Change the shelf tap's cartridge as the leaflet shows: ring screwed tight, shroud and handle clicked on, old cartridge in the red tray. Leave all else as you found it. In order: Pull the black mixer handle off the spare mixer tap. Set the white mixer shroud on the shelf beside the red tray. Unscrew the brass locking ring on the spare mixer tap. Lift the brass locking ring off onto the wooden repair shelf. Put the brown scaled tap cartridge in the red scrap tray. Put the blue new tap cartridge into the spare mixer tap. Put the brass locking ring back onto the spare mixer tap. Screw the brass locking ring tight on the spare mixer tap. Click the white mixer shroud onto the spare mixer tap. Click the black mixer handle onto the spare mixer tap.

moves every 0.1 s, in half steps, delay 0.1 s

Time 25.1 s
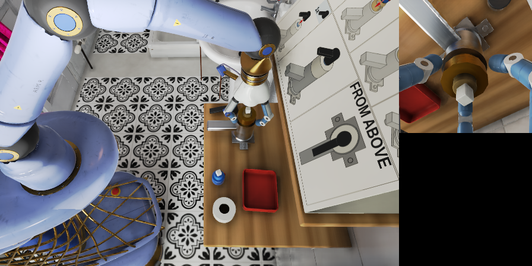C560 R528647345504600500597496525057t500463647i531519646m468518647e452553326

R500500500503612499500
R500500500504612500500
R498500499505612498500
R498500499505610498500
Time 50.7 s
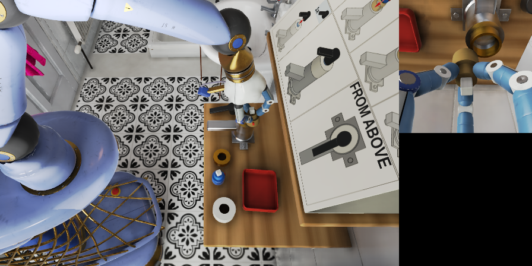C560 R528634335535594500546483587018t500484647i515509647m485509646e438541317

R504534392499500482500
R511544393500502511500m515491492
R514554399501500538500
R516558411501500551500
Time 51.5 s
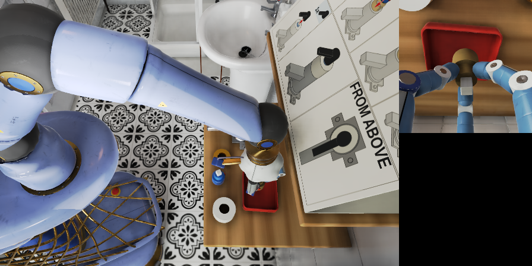C560 R532653300513599500549493587018t500484647i515509647m485508646e452551300

hold
hold
hold
R500512500
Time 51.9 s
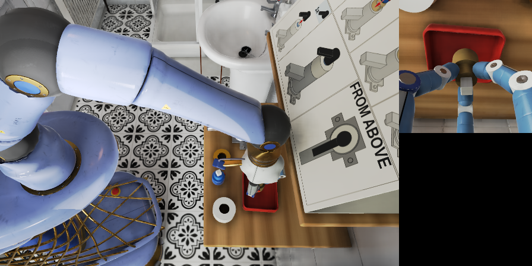C560 R532653300513599500549494587018t500484647i515509647m485508646e453552300

R500524500
R502530501
R500528500
R500522500
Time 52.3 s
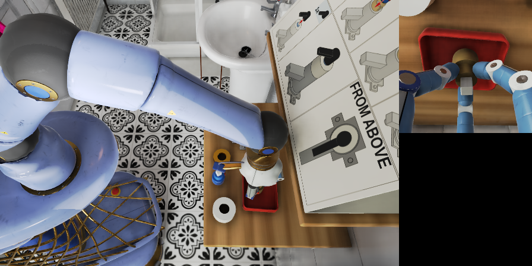C560 R532658300513599500549494587018t500484647i515509647m485508646e455554300

R500514500
R500506500
hold
hold
Rt500507497i491495496m507495497
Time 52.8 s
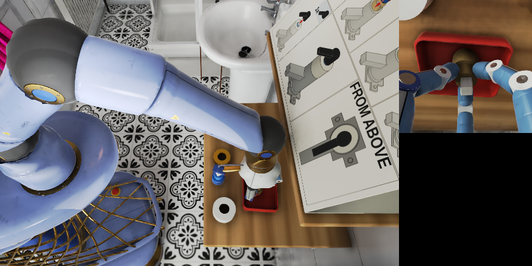C560 R532661300513599500549493587018t500484647i515509647m485508646e456555300

R500498500t500500499i499500500m501500500
Rt500499500i501500500m499500500
R500498500t500499500i502500500m499501500
Rt500498500i502501499m499501499
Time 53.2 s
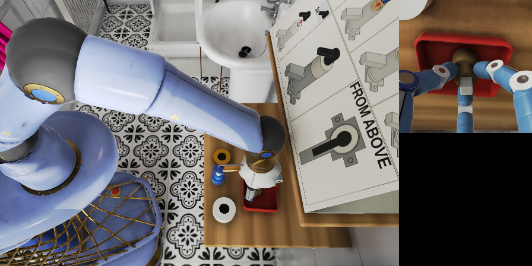C560 R532661300513599500549493587021t500482647i516510647m484509647e456555300

R500498500t500498499i502501499m498501499
Rt500492500i506504500m493504500
Rt500490500i508505500m491505501
Rm493504501
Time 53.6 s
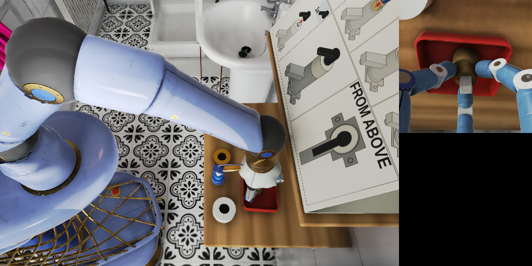C560 R532661300513599500549493587028t500478646i519511647m481511646e456555300

hold
R498496499t500499500i501500500m499501500
R496480500
R492460503499496497500
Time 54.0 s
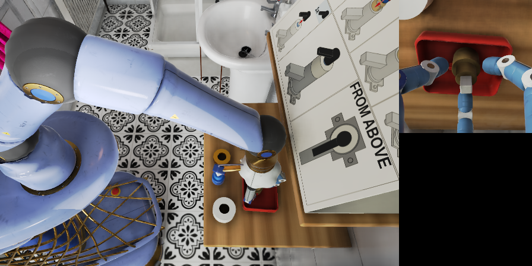C560 R532660300513599500549493587043t500470647i526515647m475514647e455555300

R474440508500486489500t500501500
R454430515502474481500
R430450524502456486500
R416482531501444498500
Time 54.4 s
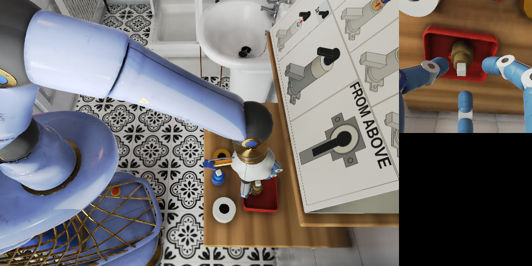C560 R527649301521598502539490592042t500471647i525514647m475515647e444545300

R429508527504446521500
R446522522504456539500
R467528514505470537500
R478524510505480528500
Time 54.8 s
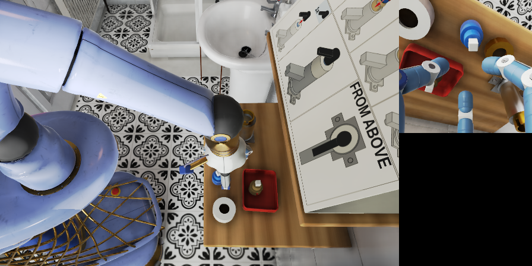C560 R511648307508599510504490599042t500471647i525514647m475515647e438542297

R489514504
R497506501500496504500
hold
hold
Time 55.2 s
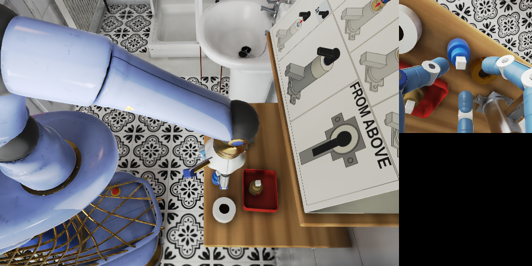C560 R508652308494599511495488599042t500471647i525514647m475515647e443545295

R500520500
R499538497
R497544497
R497540497
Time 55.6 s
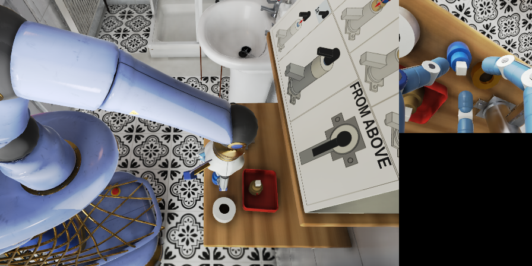C560 R508656308494599511495488599042t500471647i525514647m475515647e445547295

R499524497500500500500
hold
hold
hold
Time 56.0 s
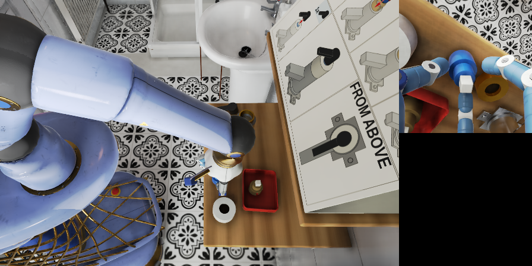C560 R508662307494599511495488599042t500471647i525514647m475515647e448549294

R498500499t500503500i497499500m502498500
Rt500509500i492496500m507496500
Rt500512500i489494500m510494500
R500502500t500512500i489494500m511494500
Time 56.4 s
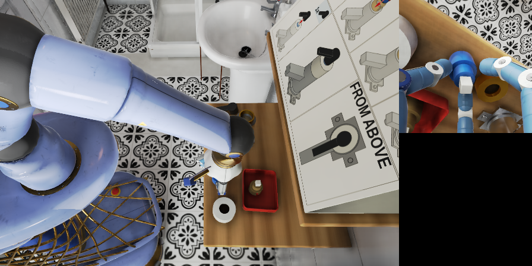C560 R507662307494599511495488599032t500477647i521512647m478512647e448549294

Rt500505500i495497500m505497500
R500496500m502499499
R500488500t500504497i494497496m506496496
R502476501500502500500t500509496i489494494m511493494
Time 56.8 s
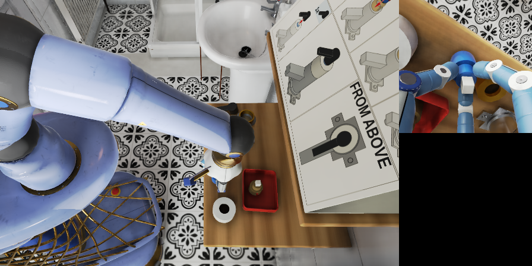C560 R507661307494599511495488599021t500483647i516509648m483510647e448549294

R503456508499514493500t500511495i487493493m513492493
R507440518498530486500t500510495i488493494
R512438532500550476500t500508496i490494495m511493494
R516446542504564467500t500506497i492495496m509494495
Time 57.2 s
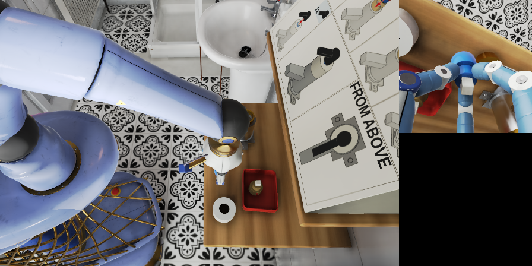C560 R509651310504599511511489599018t500484646i514508646m484509647e442544297

R517452545507570464500t500507497m510494495
R517456545512572464500t500508496i490495495m511494495
R521460547519574467500t500510496i489494494m512493494
R523462552526576472500m513492494
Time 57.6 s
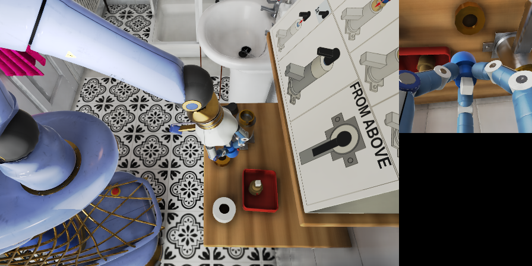C560 R513641320535593508555473579019t500484646i514508646m484509646e427535306

R528466554529580489500
R532474556532582506500t500510495i489494494
R535482555530580520500
R534488552526578529500
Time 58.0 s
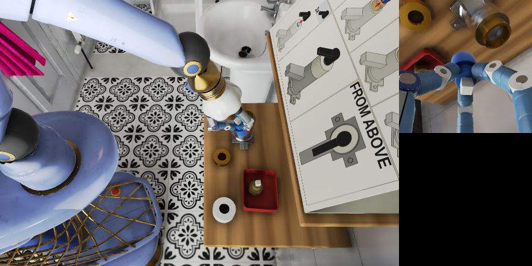C560 R520634332541591504587459527018t500484646i514508646m484509647e425534315

R533494550520576533500
R532498547516572533500
R523508537510554526500
R514516522505534518500
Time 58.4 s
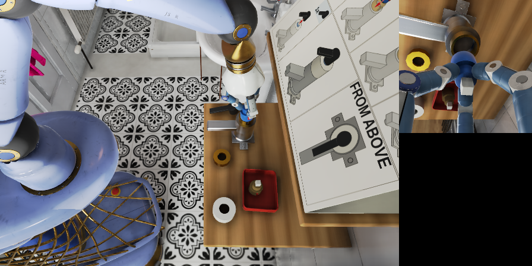C560 R526633343518598501594483471018t500484646i514508646m484509647e439542323

R507512510502516510500
R501504503501506503500
hold
hold
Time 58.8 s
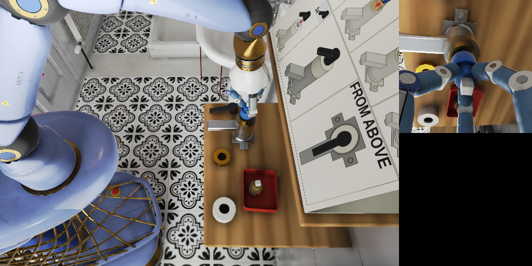C560 R527635345512599500591489460018t500484646i514508646m484509647e445547326

hold
R503504499502496501500
R503508499504494500500
R502512501504496500500
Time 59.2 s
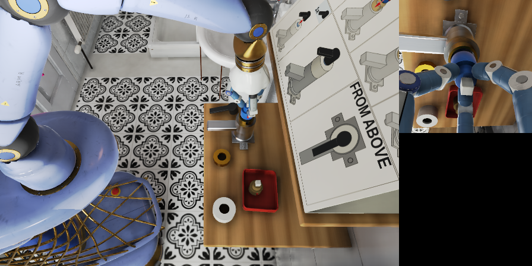C560 R527636345512599501592489462018t500484646i514508646m484509647e445547326

R499510502
R500510500
R501510498
R500510500499500502500
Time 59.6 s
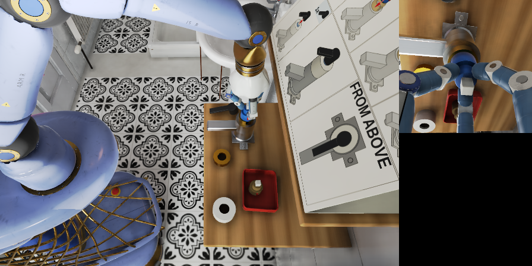C560 R527638345512599503592490463018t500484646i514508646m484509647e446547325

R500510500501500503500
R502510501501500503500
R503508499
R500510500
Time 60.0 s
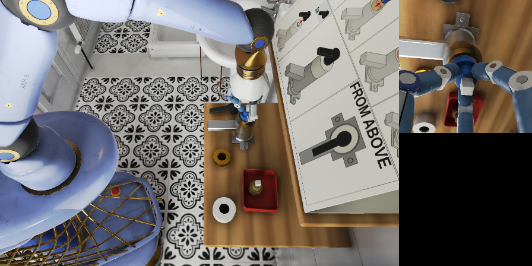C560 R527641345510599503592492463018t500484646i514508646m484509647e447548325

R500510500
R500510500
R500510500
R500506500
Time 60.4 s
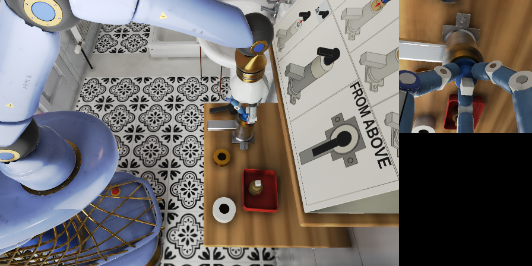C560 R527643345510599503593492463018t500484646i514508646m484509647e448549326

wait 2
Rt500505498i494496497m507495496
R501500498t500501500i499500500m501500500
Rt500499500i501501500m499500500
Rt500499500i501501500m499501500
R500500500t500498500i501501500m498501500
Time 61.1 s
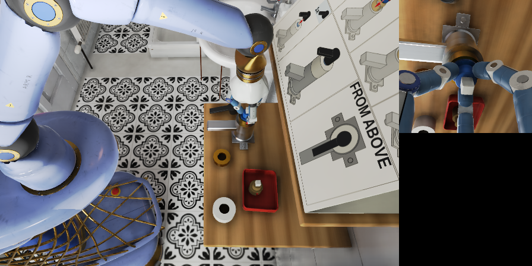C560 R527643345510599503592492463021t500482647i516509647m483510647e448549326

Rt500498500i502501500m498501500
Rt500491500i507504500m494504500
Rt500490500i508505500m493504500
Rm495503500
hold
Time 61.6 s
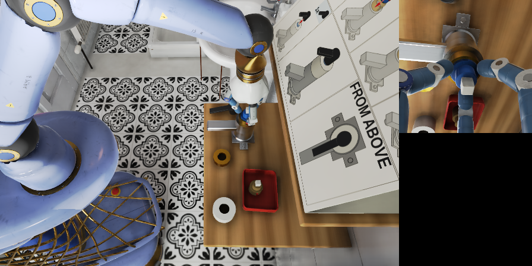C560 R527643345510599503592492463035t500474647i522512647m478513647e448549326

R500494500t500498500i502501500m498501500
R499474497499496497500t500493500i506503500m494503500
R495458496497486492500t500489500i510505500m490505500
R486454487492458483500
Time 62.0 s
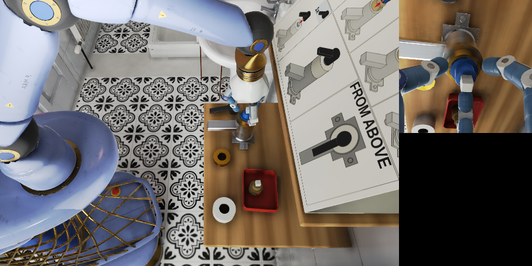C560 R527641344511599503593491464045t500469647i526515647m474515647e447548325

R479460479487432479500i505503500
R476476476481418478500
R476492476477414479500
R476502474474414480500
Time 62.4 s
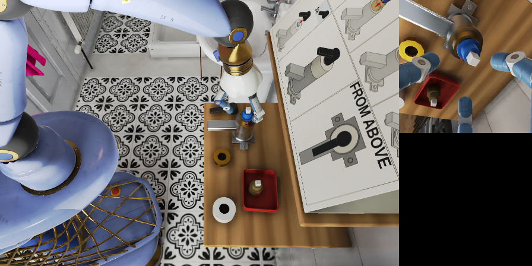C560 R524633340525597502596475509063t500460647i534519647m465519647e436540320

R475506473471416482500
R476514474468416492500
R478526475467414501500
R482540472469414510500
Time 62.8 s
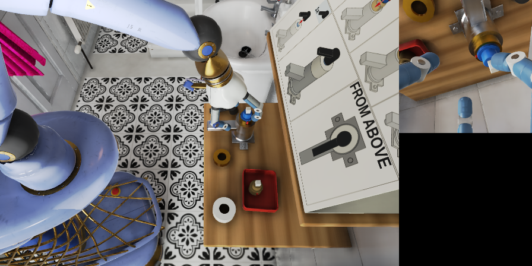C560 R519634335536593502566473570064t500460647i534520647m465520647e428536316

R481548474472416518500
R483554475476416524500
R483556475480416526500e554528463
R485558476484418526500
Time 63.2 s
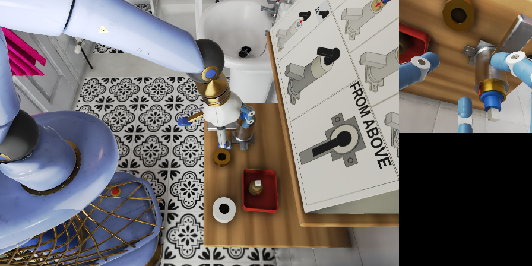C560 R515645329524597501511496599064t500460647i534520647m465520647e434538311

R486556476489424526500
R488548484494442519500
R491538490497462512500
R495520496498480505500
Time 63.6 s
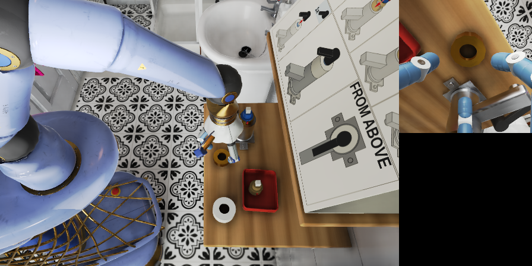C560 R511657324507600500457503590064t500460647i534520647m465520647e445545303

R501506498499494502500
hold
R500498500
hold
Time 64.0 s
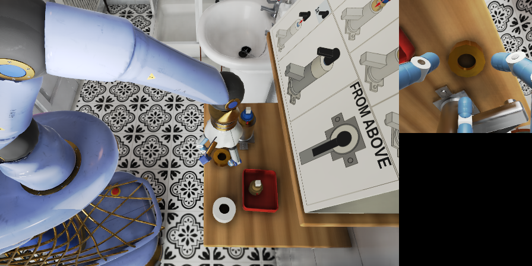C560 R511659323504600500449502586064t500460647i534520647m465520647e448547302

hold
R498512499
R498530499
R500540500
R498542499
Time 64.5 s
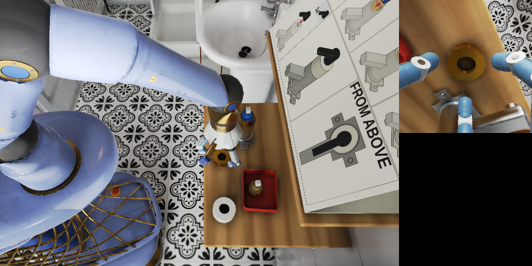C560 R511662323504600500449502586064t500460647i534520647m465520647e449548303

R498532499
hold
hold
hold
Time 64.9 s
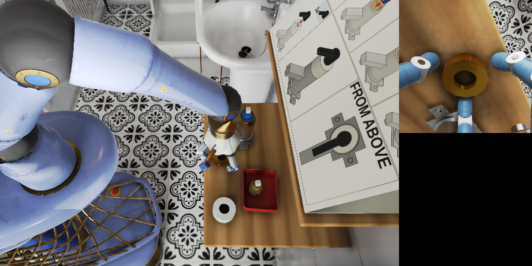C560 R511669323504600500449502586064t500460647i534520647m465520647e452551303

hold
R501500498t500504500i497498500m504498500
R499502497t500509500i492495500m509496500
Rt500512500i489494500m511494500
R500502500t500503499i497498499m504498499
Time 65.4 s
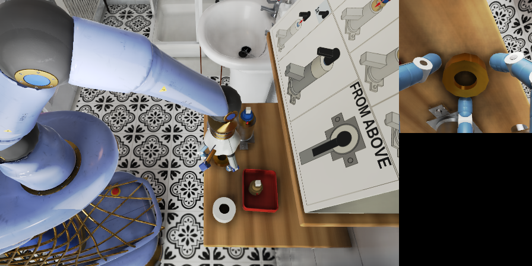C560 R510669323504600500449502586056t500464647i531518647m469518647e452551303

Rt500507498i491495497m509495497
R500498500t500512495i485491493m516491493
R500488500t500516494i481490492m519489491
R500474500t500514495m518489492
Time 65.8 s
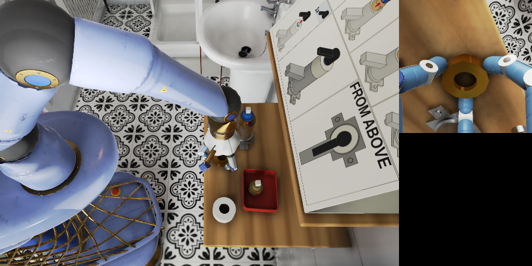C560 R510669323504600500449502586045t500469646i526515646m473516646e452551303

R503452503501498494500
R504432506499496487500
R508412512499492478500
R513402521499488469500
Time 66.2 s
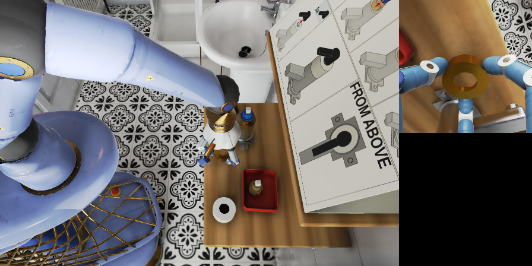C560 R511659324509600500448505586044t500470646i526515646m474515646e446546303

R519400530497482468500
R528406541494476475500
R545428555491468496500
R559454568491460516500
